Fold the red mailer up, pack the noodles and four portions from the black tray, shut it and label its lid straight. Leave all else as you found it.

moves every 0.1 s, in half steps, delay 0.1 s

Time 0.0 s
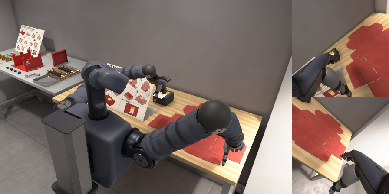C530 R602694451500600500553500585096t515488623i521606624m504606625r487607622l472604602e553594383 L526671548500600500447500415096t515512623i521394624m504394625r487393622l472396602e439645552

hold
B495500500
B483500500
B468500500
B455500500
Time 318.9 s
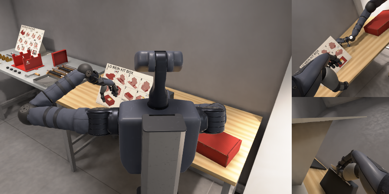C530 R528701609476550583487413548000t516542623i521552625m504551625r488548620l473550610e603671512 L456661524506600506428509431060t515491624i521416625m504416626r488415622l472413609e380646456

R505418474e536458500
R506414470e538458496
R506426472e532462496
R505444478e522470497
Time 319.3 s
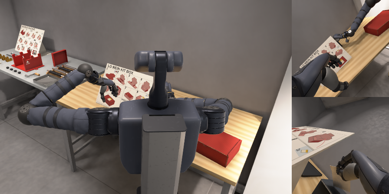C530 R529685604476550583487413548000t516542623i521552625m504551625r488548620l473550610e611663512 L456661524506600506428509431060t515491624i521416625m504416626r488415622l472413609e380646456

R503470488
hold
hold
hold
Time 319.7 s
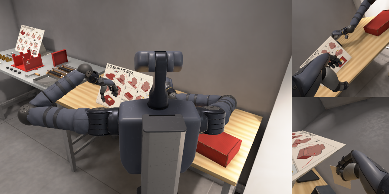C530 R529677601476550583487414548000t516542623i521552625m504551625r488548620l473550610e614659511 L456661523506600506428509431060t515491624i521416625m504416626r488415622l472413609e380646456

R500500500
B499500497
B496500489
B492500478
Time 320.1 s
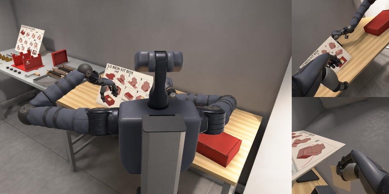C530 R530677601477550583487414548000t516542623i521552625m504551625r488548620l473550610e614659511 L456661524507600506428509432060t515491624i521416625m504416626r488415622l472413609e380646457

R504498498 B487500468
L504498498 B482501459
R504498496 B478501451
B476501445
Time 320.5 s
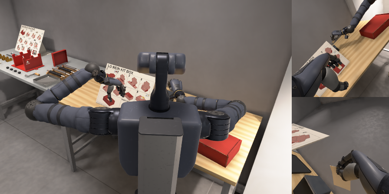C530 R550677594486550585492414550000t516542623i521552625m504551625r488548620l473550610e623659494 L468661525507600505421509440060t515491624i521416625m504416626r488415622l472413609e385646466

R502498498500502500500 B474501439
L502500500 B472501433
B470501430
B470501429
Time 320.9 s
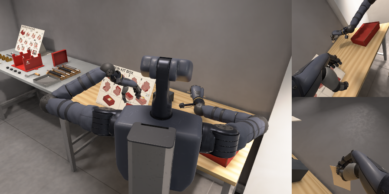C530 R584677572504550586503414550000t516542623i521552625m504551625r488548620l473550610e635659459 L489661521508600503410509457060t515491624i521416625m504416626r488415622l472413609e396646481

B471501429
B473501431
B475501436
B477501442
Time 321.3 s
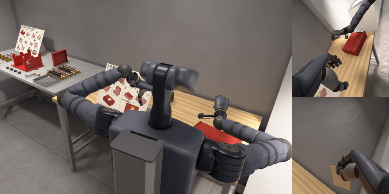C530 R614677540523550583514413548000t516542623i521552625m504551625r488548620l473550610e640659419 L511661511508600502403509478060t515491624i521416625m504416626r488415622l472413609e412646493

R498500501 L498500501 B480500450
B484500459
L497500502 B488500469
R498502504 B493500479
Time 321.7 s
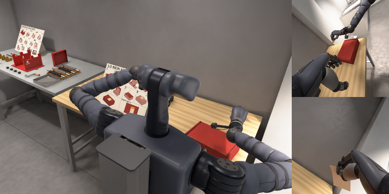C530 R631677514536550579521413545000t516542623i521552625m504551625r488548620l473550610e638659392 L525661502509600500401509493060t515491624i521416625m504416626r488415622l472413609e423646500

B497500490
R498502504 L500502503
hold
hold
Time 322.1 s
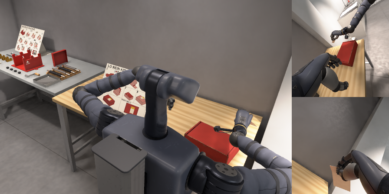C530 R634677509539550577523414545000t516542623i521552625m504551625r488548620l473550610e636660386 L527661500509600500400509497060t515491624i521416625m504416626r488415622l472413609e426646501

L499498498
hold
Ri498487495l500499500
hold
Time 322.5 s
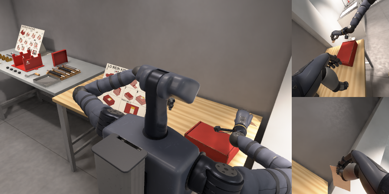C530 R634677509539550577523414545000t516542623i521552625m504551625r488548620l473550610e636660385 L527661500509600500400509497060t515491624i521416625m504416626r488415622l472413609e426646501

hold
R477498493503492510500 L524514514501500504500
R453496486506482521500 L551530528499500508500
R446496484506478526500 L573544539499498511500
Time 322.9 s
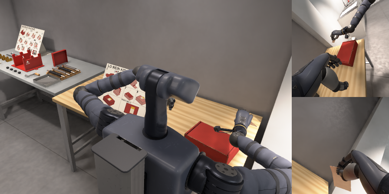C530 R632677508536551579524414544000t515542623i519552625m504551625r488548620l473549610e636660385 L529662501508600500400508497060t515491624i521416625m504416626r488415622l472413609e429647502

R445496486506478526500 L580548546500498513500
R442494485506478526500e503504482 L582550547500498513500
R441494484507476525500e502504483 L580550546502498512500
R441494484507476525500 L582550547502498512500
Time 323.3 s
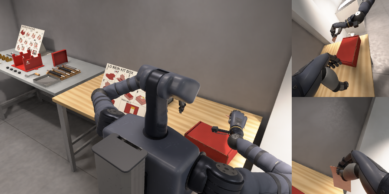C530 R619676505512552585534417545000t515542623i519552625m504551625r488548620l473549610e637662380 L545672510498600499400498496060t515491624i521416625m504416626r488415622l472413609e449654510

R442498482506478526500 L582550547501498514500
R446510484507480525500 L582550547501498514500
R453524486506482521500 L578546545502500512500
R467538488503488513500e490532490 L564538538502500509500
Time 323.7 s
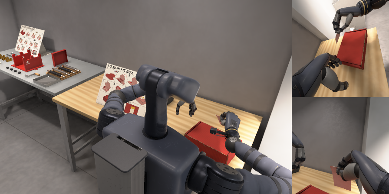C530 R605676501489547587541422547000t515542623i519552625m504551625r488548620l473549610e636666376 L562683520488599498401488495060t515491624i521416625m504416626r488415622l472413609e470657513

R481544489e491526492 L548528528502498506500
R486538486 L525516516
R481530479
R478528476r500499500 L498500501
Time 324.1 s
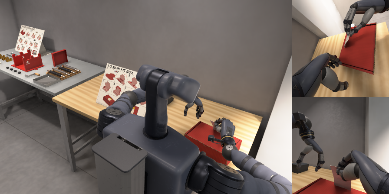C530 R600684499482545587543424549000t515541623i519552625m504551625r488548620l473549610e634672374 L573689526482598498402482495060t515491624i521416625m504416626r488415622l472413609e483657512

R481528479
R483528483t501516494
R486530486r501498499
R489532486e495512494
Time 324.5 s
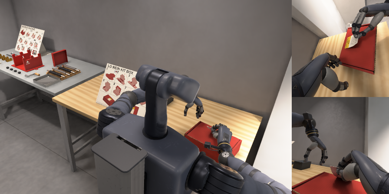C530 R596690494482545587543424549000t515541623i519552625m504551625r487547621l473549610e633676371 L573689527483598499402483494060t515491624i521416625m504416626r488415622l472413609e483657512

R491530489
R492526491
R492522493
R495518497
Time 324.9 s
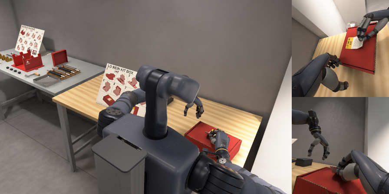C530 R594697492482545587543424549000t515541623i519552625m504551625r488547620l473549610e631679370 L573689527483598499402483494060t515491624i521416625m504416626r488415622l472413609e483658512

R496518495
R500510497
Ri500486494m500496499r500499499
hold
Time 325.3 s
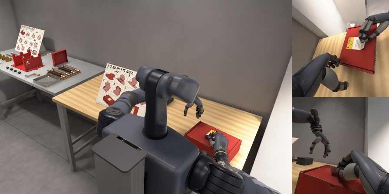C530 R593700491482545587543424548000t515542623i519553625m504551625r488547620l473549610e630681369 L573689527483599499402483494060t515491624i521416625m504416626r488415622l472413609e483658512

hold
hold
L524506476499512496500
L547514450499524493500
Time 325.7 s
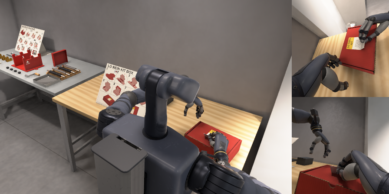C530 R593700491482545587543424549000t515542623i518552625m504551625r488547620l473549610e630681369 L573689526483599499402483495060t515491624i521416625m504416626r488415622l472413609e483658512

L563518431500530490500e538512490
L566520426498532488500
L562526427498532488500
Rt500515494i501485493m501496498r500499500 L550532434498528488500
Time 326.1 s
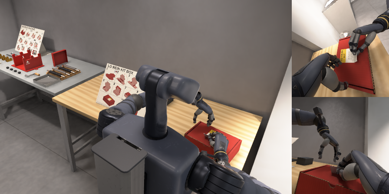C530 R593700491482545587543424549000t515542623i518552625m504551625r488547620l473549610e630681369 L587693512491600501402491518060t515491624i521416625m504416626r488415622l472413609e490660510

L525538454499518493500
L502538478
R500506500 L494532492
R500508500 L497522500
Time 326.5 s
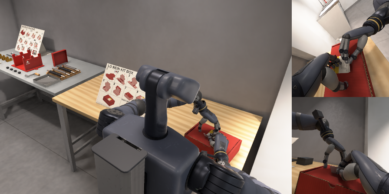C530 R593700491482545587543424549000t515542623i517552625m504551625r488548621l473549610e630681369 L591701503495600502404495529060t515491624i521416625m504416626r488415622l472413609e494666507

R500510500 L500518500
R501512502 L500522500i500499500
Rt499514494r501497498 L498522501m500499500
L497522503499500506500i500497501
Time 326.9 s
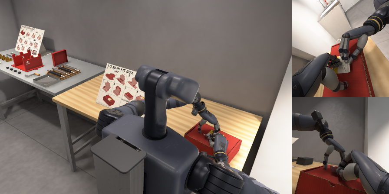C530 R592700490482545588543423548000t515542623i517552625m504551625r487549621l473549610e630682369 L592702503497600502404497528058t515491624i521418625m504417625r488415622l472413609e493668507

Lm500498500
Li500497501
hold
Li501496501
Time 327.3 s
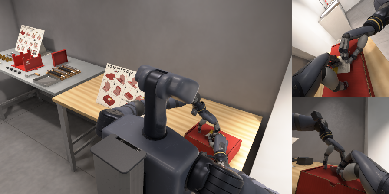C530 R592700490482545588543423548000t515541623i517551625m504551625r488549621l473549610e630682369 L591702503498600501404498528059t515491624i520417625m504415625r488415622l472413609e493668507

Rt499511496i503489496m500497498r500498499
R504504502t499504499i501497499m500499500r500499500 Lm500501500
R503500503t500499500i499501500m500501500r500501500l500501500 Li501495500
R504496505t500498500i498502500m500502500r500502500l500503500
R503492503t500497500i499503500m500503500r500504500l500504500
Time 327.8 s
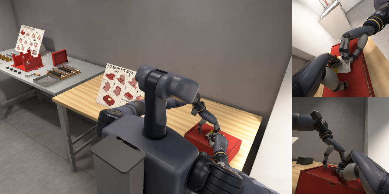C530 R592700490482545587543424549000t515540624i518552625m504552626r487550621l473549610e630682369 L591702503498600501404498528059t515491624i521417626m504416625r488415622l472413609e493668507

R503490503t500496500i499504500m500505500r500505500l500505500 Li500494500
R501490502t501487500i500513501m500512500r500511500l499515500
Rt502484499i501514500m500510499r500515500l500519500
Rt503485499i503511500m500510500r500513501l500515500 L498520501i500493501m500500501
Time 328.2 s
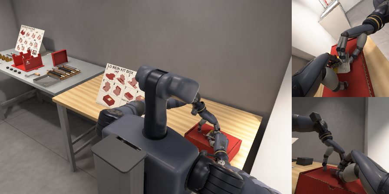C530 R593698491482545587543424549011t513532624i516558625m504558625r487556621l473557610e630681369 L591702503498600501404498529059t515491624i521417625m504416625r488415622l472413609e493668507

R494500492t503490499m500506500r500508501
R487500484i503502500e502496493
R482498478t505497500m500502500e504494492 Li500494500
R478498476t506497501 Lm500499500
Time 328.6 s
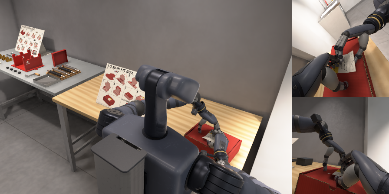C530 R592698490482545587543424548035t511519623i520569625m504569625r487569622l473572610e631681369 L592702503498600500404498529060t515491624i522415626m504417626r488415622l472413609e493668507

R479496471t508499501
R483492460t509500501 Li497496500m499498500
R505476437t510500500 Li497497500
R530460419t511501500e523450417 Li496499500m499497501
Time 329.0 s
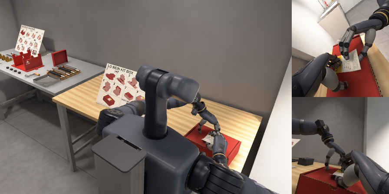C530 R589697484483545588543423548035t511519624i521569625m504569625r487569622l473572610e631680365 L592702503498600500405498530061t515491624i523412626m504417625r488415622l472413609e493668507

R552454417t509502500e525434403 Li496502500
R562452424t507506500e516430402 Li497504500
R570458434t498506500e507430407 Li498506500
R571462445t495504500e499434416 Li498508500
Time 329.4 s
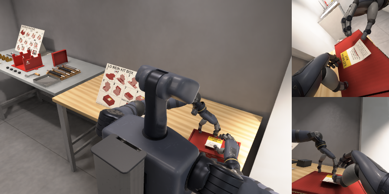C530 R599688467482545587543424548034t521520624i521569625m504569625r487569622l473572610e635668346 L592702502498600501404498529063t515491624i521409625m503416625r488415622l472413609e493668507

R560470457t495503500 Li498509500m500497501
R545476469t497501500 Li498510500m500497501
R526488484 Li499510500
Li500511501m500496501
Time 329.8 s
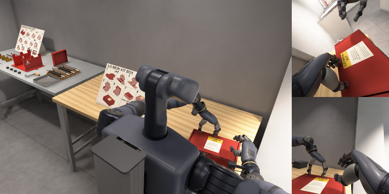C530 R611681457482545587543424549030t516524624i521569625m504569625r487569622l473572610e634657331 L592702502498600501404498529062t515491624i520410625m504417625r488415622l472413609e493668507

Li500511501
Li500512501
Li500512500m500496501
Li500513500
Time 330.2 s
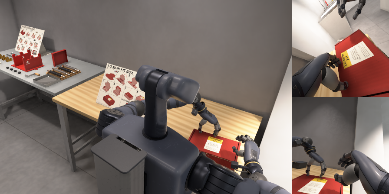C530 R612680456482545587543424549030t515524624i521569625m504569625r487569622l473572610e634656330 L592702502498600501404498529062t515491624i520412625m504416625r488415622l472413609e493668507

R502502506 Li500514500
R501504507
Li501515499
R501502504 Lm500496501
Li501515499
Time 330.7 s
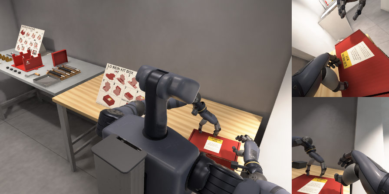C530 R612681457482545587543424549030t515524624i521569625m504569625r487569622l473572610e634656331 L592702503498600501404498529060t515491624i521415625m504416625r488415622l472413609e493668507

Li500510500
L494518505i500505500m499497502
L495506504i500502501
L494494502i500501500
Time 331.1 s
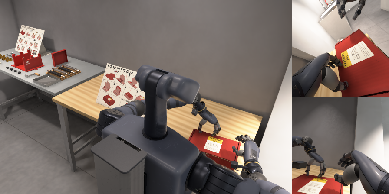C530 R612681457482545587543424549030t515524624i521569625m504569625r487569622l473572610e634656331 L592702503498600501404497529056t515491624i521424625m504414625r488415622l472413609e493668507

L494482499i500494500m499499501
L493474485i500492500m499501500
L486474457i500492500m500503499
L480482437m501503499
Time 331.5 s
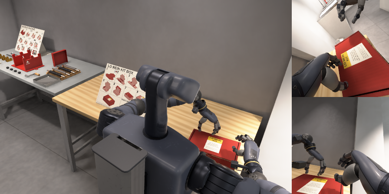C530 R613681457482545587543424549030t515524624i521569625m504569625r487569622l473572610e634656331 L590698500495600501404495528060t515491624i521419625m503413626r488415622l472413609e493666507

L477492426
L477500424e486506501
L479508429
L483514447
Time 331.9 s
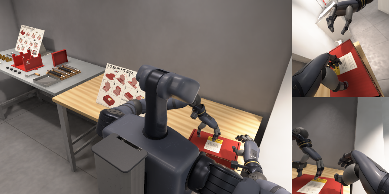C530 R612681457482545587543424549030t515524624i521569625m504569625r487569622l473572610e634656331 L586696485495600502404495528060t515491624i521416625m504415626r488415622l472413609e490667508

L489520468
L493526485
L498530494
L499524498
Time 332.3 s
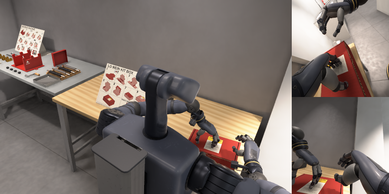C530 R613681457482545587543424549030t515524624i521569625m504569625r487569622l473572610e634656331 L583701478495600502404495528060t515491624i521416625m504415625r488415622l472413609e489670507

L499516498
L497500503
L494470505498498501500
L484446515499492498500
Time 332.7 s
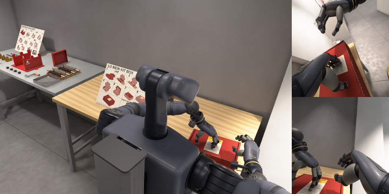C530 R612681457482545587543424549030t515524624i521569625m504569625r487569622l473572610e634656331 L583702478495600501404495528060t515491624i521416625m504415625r488415622l472413609e488671506

L465442536499480493500
L446454554501470489500
L437462561501466489500
L438466563501466489500
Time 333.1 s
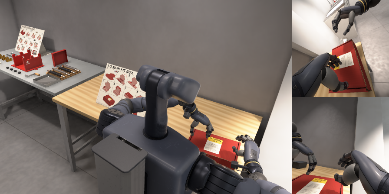C530 R612681457482545587543424549030t515524624i521569625m504569625r487569622l473572610e634656331 L575690487501600501401501512060t515491624i521416625m504415626r488415622l472413609e479667509

L441468560500466487500
L441468560500466487500
L438468560500466487500e418476494
L443470556501468489500
